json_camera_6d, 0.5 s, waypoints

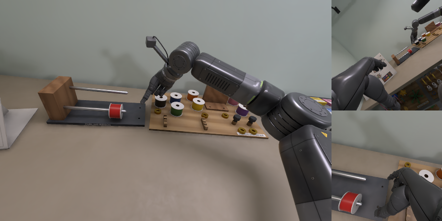R -79 -53 541, -62 73 29, 0 -37 93, 61, tips 15 -5 124, 15 99 126, 6 43 74, -10 40 66, -22 40 59. L -334 158 -108, -9 40 91, -9 91 -41, 96, tips 15 12 123, 21 -106 124, 4 -106 125, -13 -107 122, -28 -104 102. Base. Head -24 20. Camera 1172, 13 -80 -59
{"right": {"position": [-0.079, -0.053, 0.541], "rotation": [-0.787, -0.572, -0.231, -0.001, -0.373, 0.928], "gripper": 0.061, "thumb": [0.015, -0.005, 0.124], "index": [0.015, 0.099, 0.126], "middle": [0.006, 0.043, 0.074], "ring": [-0.010, 0.040, 0.066], "little": [-0.022, 0.040, 0.059]}, "left": {"position": [-0.334, 0.158, -0.108], "rotation": [0.991, 0.123, 0.046, -0.093, 0.909, -0.407], "gripper": 0.096, "thumb": [0.015, 0.012, 0.123], "index": [0.021, -0.106, 0.124], "middle": [0.004, -0.106, 0.125], "ring": [-0.013, -0.107, 0.122], "little": [-0.028, -0.104, 0.102]}, "base": [0.000, 0.000, 0.000], "head": [-0.421, 0.344]}

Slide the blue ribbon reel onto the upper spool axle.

{"right": {"position": [-0.017, -0.074, 0.590], "rotation": [-0.980, -0.156, 0.124, 0.182, -0.442, 0.879], "gripper": 0.061, "thumb": [0.015, -0.005, 0.124], "index": [0.015, 0.099, 0.126], "middle": [0.006, 0.043, 0.073], "ring": [-0.010, 0.040, 0.066], "little": [-0.021, 0.039, 0.059]}, "left": {"position": [-0.333, 0.158, -0.108], "rotation": [0.991, 0.123, 0.047, -0.094, 0.909, -0.406], "gripper": 0.096, "thumb": [0.015, 0.012, 0.123], "index": [0.021, -0.106, 0.124], "middle": [0.004, -0.106, 0.125], "ring": [-0.013, -0.107, 0.122], "little": [-0.028, -0.104, 0.102]}, "base": [0.000, 0.000, 0.000], "head": [-0.421, 0.344]}
